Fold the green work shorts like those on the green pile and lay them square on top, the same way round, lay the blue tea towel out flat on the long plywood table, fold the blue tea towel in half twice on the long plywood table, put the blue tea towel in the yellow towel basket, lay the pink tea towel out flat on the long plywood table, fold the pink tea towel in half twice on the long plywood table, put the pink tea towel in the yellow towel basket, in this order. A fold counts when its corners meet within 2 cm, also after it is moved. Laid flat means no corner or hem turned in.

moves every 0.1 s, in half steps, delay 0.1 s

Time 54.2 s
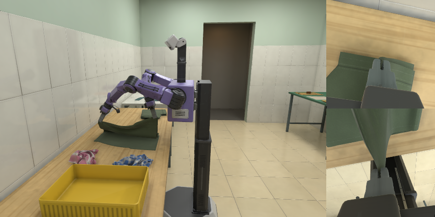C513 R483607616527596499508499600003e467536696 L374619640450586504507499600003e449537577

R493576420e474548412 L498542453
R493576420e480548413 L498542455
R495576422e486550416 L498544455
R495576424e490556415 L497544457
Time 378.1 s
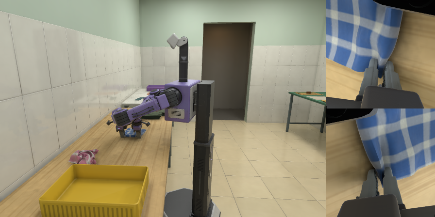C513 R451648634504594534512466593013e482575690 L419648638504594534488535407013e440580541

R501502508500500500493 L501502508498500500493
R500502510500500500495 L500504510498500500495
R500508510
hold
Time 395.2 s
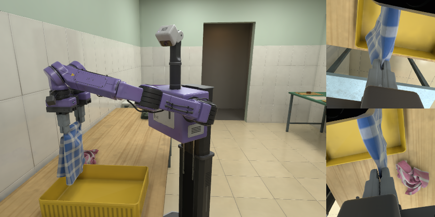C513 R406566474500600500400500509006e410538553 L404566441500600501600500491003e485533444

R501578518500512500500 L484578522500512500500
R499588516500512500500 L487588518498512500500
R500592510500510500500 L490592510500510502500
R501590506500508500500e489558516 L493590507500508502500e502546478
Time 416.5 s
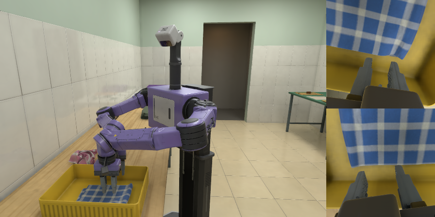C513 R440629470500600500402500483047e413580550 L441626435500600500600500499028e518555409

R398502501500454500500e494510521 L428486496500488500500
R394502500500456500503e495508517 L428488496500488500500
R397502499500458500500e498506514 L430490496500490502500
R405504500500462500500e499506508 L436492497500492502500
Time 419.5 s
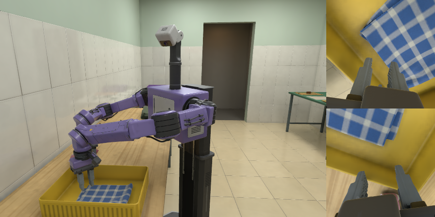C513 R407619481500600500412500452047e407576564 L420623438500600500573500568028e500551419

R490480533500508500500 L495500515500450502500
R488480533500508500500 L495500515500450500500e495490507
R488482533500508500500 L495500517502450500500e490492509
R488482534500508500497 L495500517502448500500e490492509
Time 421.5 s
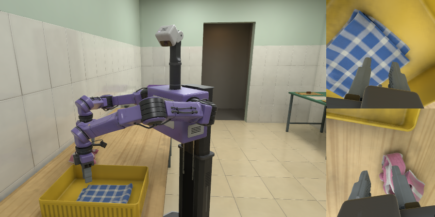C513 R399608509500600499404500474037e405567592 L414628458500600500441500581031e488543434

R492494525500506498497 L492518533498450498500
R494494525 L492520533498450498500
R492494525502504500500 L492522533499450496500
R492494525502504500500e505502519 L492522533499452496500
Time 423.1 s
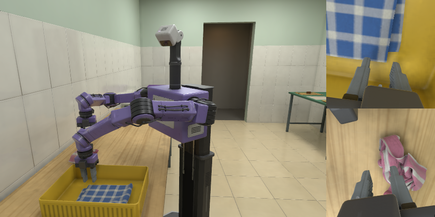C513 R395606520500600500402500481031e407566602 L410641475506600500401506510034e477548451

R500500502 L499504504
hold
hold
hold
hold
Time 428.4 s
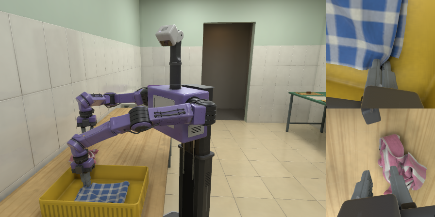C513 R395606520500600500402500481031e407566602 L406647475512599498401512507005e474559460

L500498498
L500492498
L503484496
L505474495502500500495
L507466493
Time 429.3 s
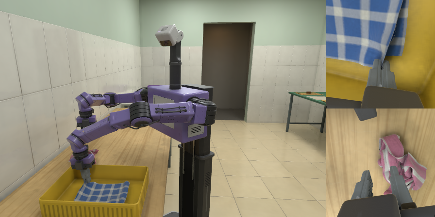C513 R395606520500600500402500481031e407566602 L407641474512599499401512507002e475553457

hold
hold
L500498500
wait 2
L500498500500502500500
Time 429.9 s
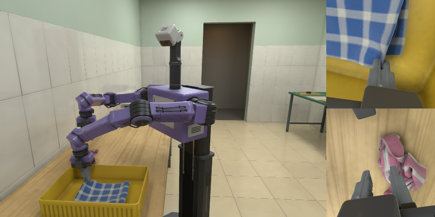C513 R395606520500600500402500481031e407566602 L407639473512599499401512507002e475551456

L502494498500504502500
L503488494501508504500
R500500498 L506480491503510507500
R501500496 L508472487505516507500
R501500492500502500500 L511464482505520509500
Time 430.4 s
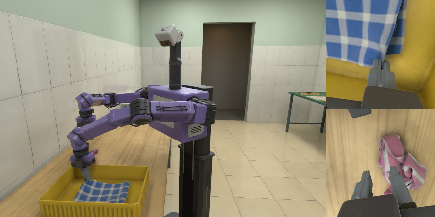C513 R395606520500600500402500481031e407566602 L407638473510599499401510510002e476549454

R504502490 L514460478506524511500e529458448
R504504487500502500503 L517456474506526513500e536456441
R505504483 L519456471507528515500
R504504478502502500500 L522458469507528515500
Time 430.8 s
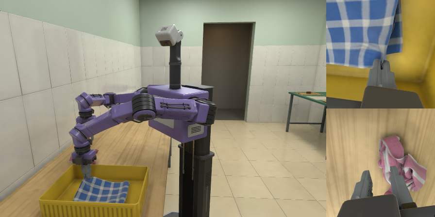C513 R395606519500600500402500482034e407566601 L409632470505600501402504521002e480542447

R504504474 L524462468507530515500
R505506470500504502500 L524466466506530513500
R508510463500504502500 L529472462504532511500
R510512453500506500505 L531472459505532507500
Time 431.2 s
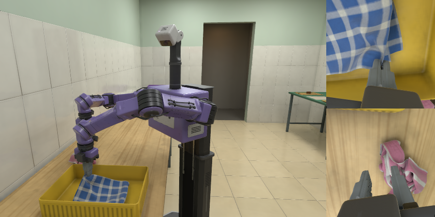C513 R396607515500600500401500483034e406566597 L413626465497600505407495536002e487537438

R512516441500506500500e491512444 L534476455503532507500e550492446
R516518432500506500500e491514434 L535478451503532505500
R516522428500506500500e494518430 L537482450503532507500
R519524426500506500504e496516428 L537484451503532507500
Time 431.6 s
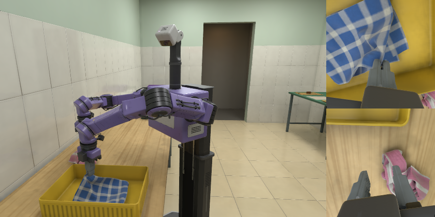C513 R398610506500600500401500486039e404568587 L418622457493599508416490554002e496535427

R520524430500506500500e499514433 L536488453503530507500
R519524434498506502503e502516440 L534492455503526505500
R519526438498506502500 L532498457505522505500
R518530442498508502503 L529504460505518507500
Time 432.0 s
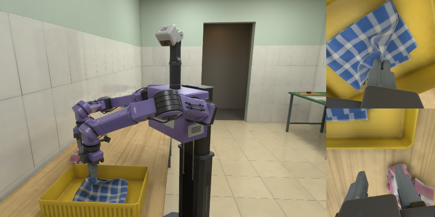C513 R400613496500600501401500489046e404569579 L423620451491599511425487565002e502535422

R519532446500508500500 L529506462505516507500
R519534448500506500503 L529510462505514507500
R521534451500506500500 L526512464505514507500
R520536453500506500500e512522455 L526516466505514507500
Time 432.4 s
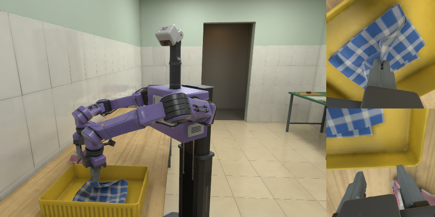C513 R403618487500600500400500493052e405571571 L428621444489598514432482571002e509537416

R520536457500506500500e513524460 L523518470503512507500
R519534461498506500504 L521520471503510505500
R516530468 L518520477503510505500
R514526476498504502500 L513518482
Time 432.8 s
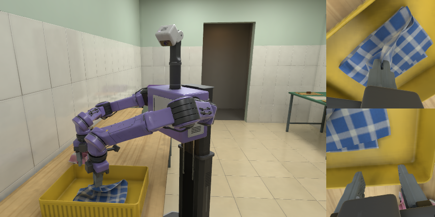C513 R406623480500600501400500496056e407575564 L431623439487598517437478575002e515539413

R509518483500504502500 L510512488502506502500
R508512489 L506508491502504502500
R503506492
hold
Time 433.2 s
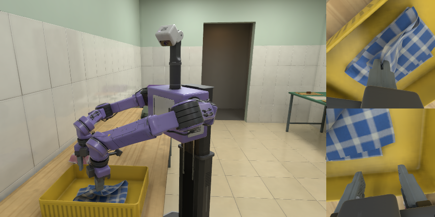C513 R408627477500600500400500498056e408576561 L433626437486597519440476577002e517541411

R500502498
hold
hold
R500502500500500500497
R498506498 L502500500
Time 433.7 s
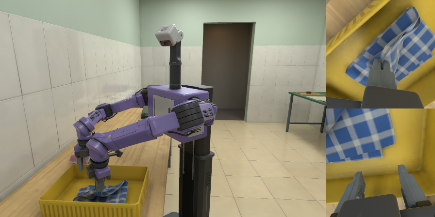C513 R408627476500600500400500499056e408576560 L433626436485597519441476577002e518542411

R499510496500498498500
R497512493500498498493
R497514493
R497514493498498498500
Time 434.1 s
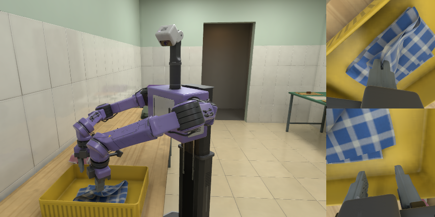C513 R408628476500600500400500498046e408577560 L433626436485597519441476577002e518542411

R497514493
R497514493500498500500
R495512493500498500500e505510493
R495514493500498500500e507514493
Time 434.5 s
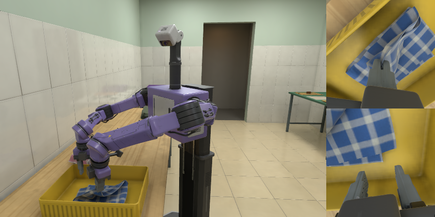C513 R407631475501600500400501497046e409578559 L433626436485597519441476577002e518542411

R495512493
R497514493500498498493
R497514493
R497514493500498500500
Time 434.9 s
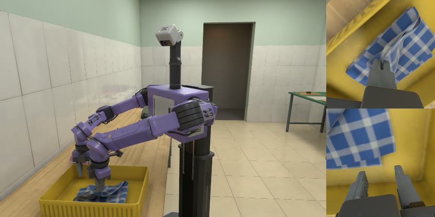C513 R407633474501600500400501496039e410579558 L433626436485597519441476577002e518542411

R497514493498498500500
R495512493498496500500
R495512493
R497512493
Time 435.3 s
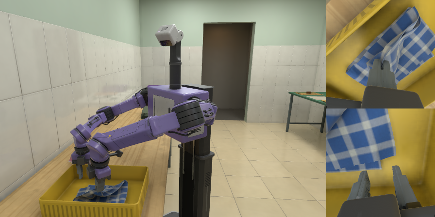C513 R406635473502600500400502495039e411580557 L433626436485597519441476577002e518542411

R497514493500498498500
R497514493500498498493
R497514493
R497514493
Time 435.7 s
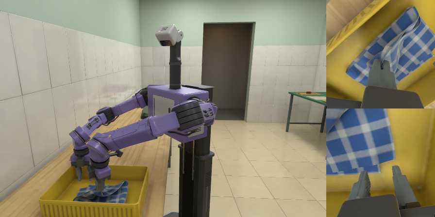C513 R406637472503600500400503494032e411581555 L433626436485597519441476577002e518542411

R495514493500498500500
R495514493
R497514491
R497514493500498498500
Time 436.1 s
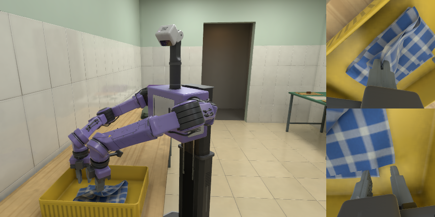C513 R405639471503600500400503493032e412582554 L433626436485597519441476577002e518542411

R497512493e508512491
R495512493500498498497
R495512493500498500500
R497514493
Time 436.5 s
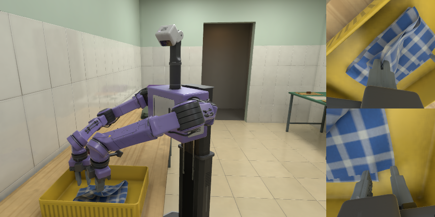C513 R404641469504600500400504492032e413583553 L433626436485597519441476577002e518542411

R497514493500498500500
R497514493
R497512495498498500500
R498512498
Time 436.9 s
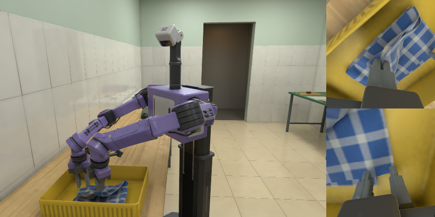C513 R404643468504600500401504491029e414584551 L433626436485597519441476577002e518542411

R500510500
R500510500
R500510500
R500510500
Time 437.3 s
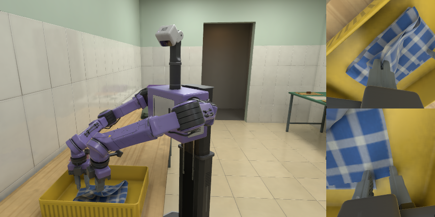C513 R404645468504600500401504490029e414585551 L433626436485597519441476577002e518542411

R500510500
R500510500
R500510500
R500510500
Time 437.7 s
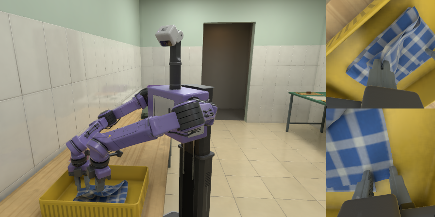C513 R404647468504600500401504490029e415585551 L433626436485597519441476577002e518542411

R500510500
R500500500
hold
hold
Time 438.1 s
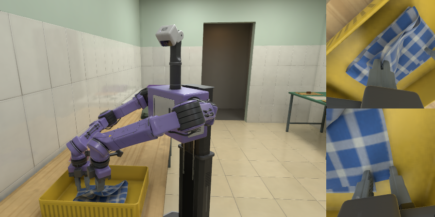C513 R404647468504600499401504490029e415585551 L434626437485597519441476577002e518542411

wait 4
R500502500
hold
R502504500
R502504500500500498494
hold
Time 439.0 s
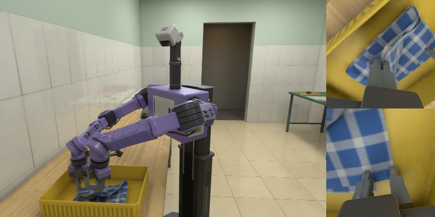C513 R404647468504600500401504490029e415585551 L433626436485597519441476577002e518542411

R504504501500500498490
R506504501500500498497
R508504501500500498497
R508504501501500496500
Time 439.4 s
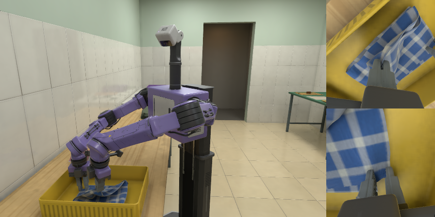C513 R404647468505600500401505490018e415585551 L433626436485597519441476577002e518542411

R508504501501500496496
hold
R508504501501500496497
R508504501501500494500
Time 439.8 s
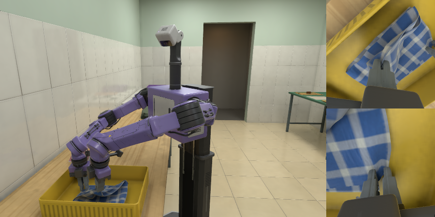C513 R405647468506600500401506490009e415585551 L433626436485597519441476577002e518542411

R508504501501500494497
R508504501
R508504501
R508504501
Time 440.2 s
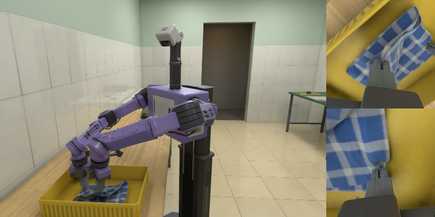C513 R406647468508600500401508490001e415585551 L434626436485597519441476577002e518542411

R508504501
hold
hold
hold
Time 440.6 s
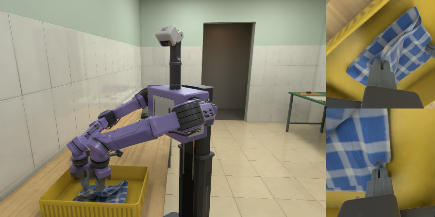C513 R407647468509600500401509490001e415585551 L433626436485597519441476577002e518542411

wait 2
R502496502
R502490502
R501482504
R501476504
R501474506
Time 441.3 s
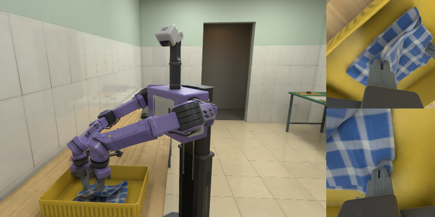C513 R407646468509600500401509490001e414584552 L433626436486597519441476577002e518542411

R501478506
R501484504
hold
R500496500
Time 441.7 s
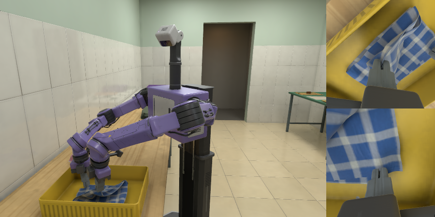C513 R407643469509600500401509490001e413583553 L433626436485597519441476577002e518542411

hold
hold
R504500503502506500507
R510502504502514502519
R517502507501526504500e498506512
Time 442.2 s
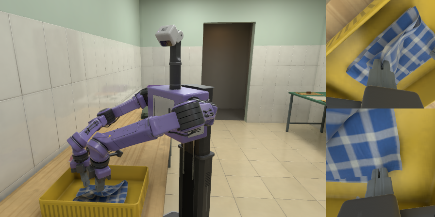C513 R407642469509600500401509491006e413583552 L433626436485597519441476577002e518542411

R525504510501536504514
R528504513501542506500
R528504515501544506513
R530504515503544507500
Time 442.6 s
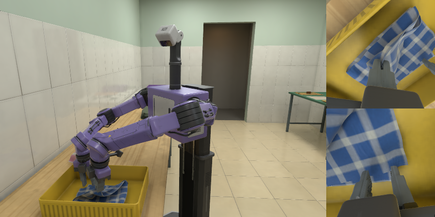C513 R411643471506600500401506510046e412583555 L433626436485597519441476577002e518542411

R530504515503544507507e496500513
R526504513503538505500
R521504510501530504500
R513502506500520502500
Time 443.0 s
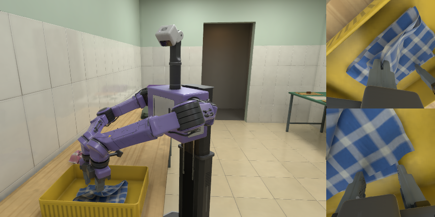C513 R415643473503600500405503530054e411583557 L433626436485597519441476577002e518542411

hold
hold
hold
hold
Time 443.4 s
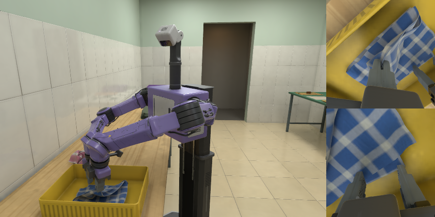C513 R417644474502600499408502538054e411583558 L433626436485597519441476577002e518542411

hold
R500504500
R500506500
R500510500
R500510500
R502510500
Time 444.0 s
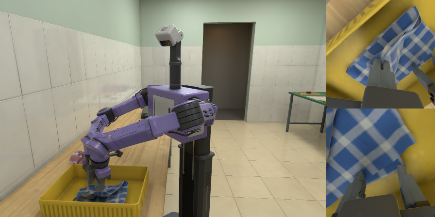C513 R417645474502600500408502538054e411583557 L433626436485597519441476577002e518542411

R502510500
R502510502
R500510502
R500510502
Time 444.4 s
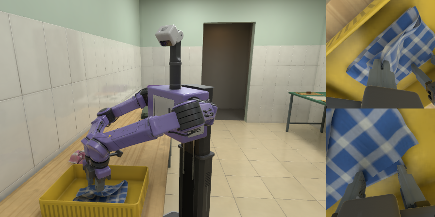C513 R417646474502600499408502538054e411583557 L433626436485597519441476577002e518542411

R500510500
R500510500
R500510500
R500500500
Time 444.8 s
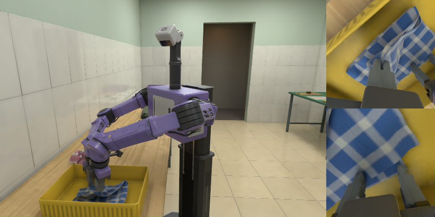C513 R417647474502600499408502538054e412584557 L433626436485597519441476577002e518542411

hold
hold
hold
hold
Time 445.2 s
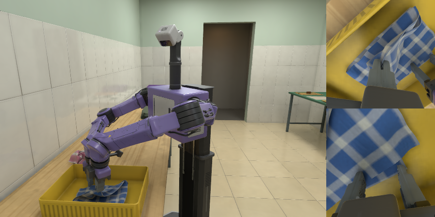C513 R417647474502600500408502538054e411584557 L433626436485597519441476577002e518542411

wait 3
R500502500500500502500
hold
R500504500500500502504
R502504498500496500500
R504502499500494500506
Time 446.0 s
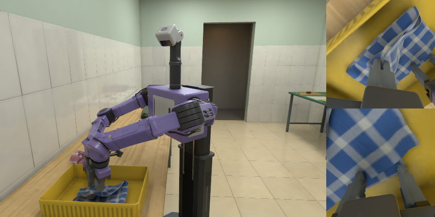C513 R417647474501600499408501538057e411583557 L433626436485597519441476577002e518542411

R506502499502492500500
R508504501502490500504
R508504501500490500500
R508504501500490500504
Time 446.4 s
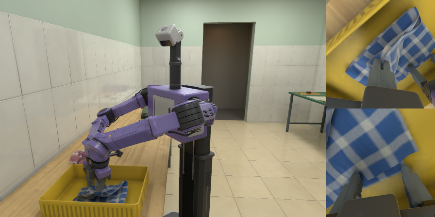C513 R417647474501600500406501535066e412583557 L433626436485597519441476577002e518542411

R508504501500492500500
R508504501500492500505
R510504502500492500500
R508504501500492500504
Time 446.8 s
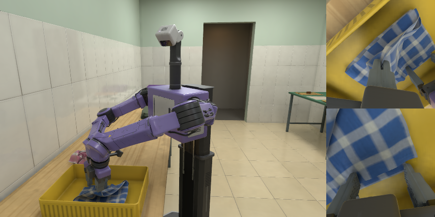C513 R418647474501600500405501531075e412583557 L433626436485597519441476577002e518542411

R508504501
R508504501502494500505
R508504501502494500500
R508504499502494500504
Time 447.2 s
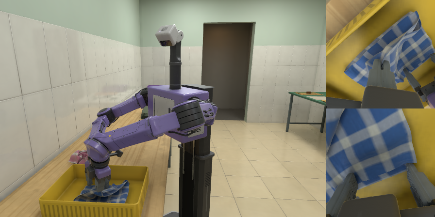C513 R419647474501600499404501528083e412583557 L434626436485597519441476577002e518542411

R508504499500494500500
R508504499500494500505
R510504502500494500500
R508504501500494500500
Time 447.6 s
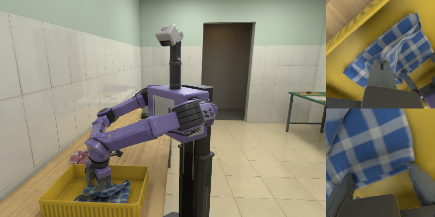C513 R421647474501600500403501525091e412583557 L433626436485597519441476577002e518542411

hold
R504504501
hold
hold
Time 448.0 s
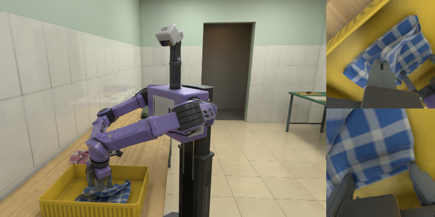C513 R421647474501600500403501522091e412583557 L433626436485597519441476577002e518542411

R500500500500500500500
R500496500
R502492500
R502486500
R500482500500498500494
R496478499502496500495
